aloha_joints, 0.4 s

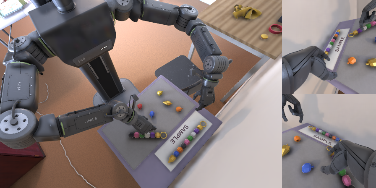R joints 93 24 -118 107 38 -43 112, 504 41 47, -7 38 -92, 99 16 -1, 27, tips 13 12 104, 12 66 106, 5 36 62, -8 34 53, -18 33 48. L joints 56 58 -59 87 90 -58 -6, 559 268 67, -17 -18 -97, -86 51 5, 26, tips 13 -12 105, 13 -66 106, 5 -37 62, -9 -34 55, -18 -33 50. Torso joints 658. Base. Camera 660 -50 711, -42 19 -89, 57 82 -9
[0.983, 1.006, -1.024, 1.526, 1.569, -1.020, -0.101, 0.33, 0.013, -0.012, 0.105, 0.013, -0.066, 0.106, 0.005, -0.037, 0.062, -0.009, -0.034, 0.055, -0.018, -0.033, 0.050, 1.628, 0.412, -2.056, 1.864, 0.666, -0.743, 1.953, 0.33, 0.013, 0.012, 0.104, 0.012, 0.066, 0.106, 0.005, 0.036, 0.062, -0.008, 0.034, 0.053, -0.018, 0.033, 0.048, 0.658, 0.000, 0.000, 0.000]

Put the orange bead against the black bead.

[0.984, 1.006, -1.024, 1.524, 1.568, -1.022, -0.102, 0.33, 0.013, -0.012, 0.105, 0.013, -0.067, 0.106, 0.005, -0.037, 0.062, -0.009, -0.035, 0.055, -0.018, -0.033, 0.050, 1.569, 0.049, -2.015, 1.461, 0.840, -0.574, 1.831, 0.33, 0.013, 0.012, 0.104, 0.012, 0.066, 0.106, 0.005, 0.036, 0.062, -0.008, 0.034, 0.055, -0.017, 0.033, 0.049, 0.659, 0.000, 0.000, 0.000]
